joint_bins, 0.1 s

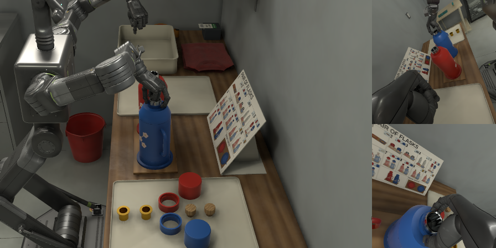R joints 125 29 -106 125 80 -89 115, 396 -90 290, 0 1 -100, 93 -36 0, 50, tips 15 13 124, 24 78 125, 6 78 125, -10 42 56, -22 42 51. L joints 106 89 -73 102 125 -95 -42, 323 406 371, 0 -1 -100, -43 90 0, 0, tips 21 -44 81, 17 -46 124, 6 -43 74, -10 -40 67, -22 -38 60. Torso joints 318. Base. Camera 342 -1526 1181, 10 82 -57, 99 -9 4

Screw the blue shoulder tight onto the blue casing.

131 115 124 114 147 116 158 93 128 128 128 128 128 128 128 128 128 128 128 128 128 128 128 129 128 129 128 128 127 129 0 128 128 128 128 128 128 128 128 128 128 128 128 128 128 128 127 128 128 128
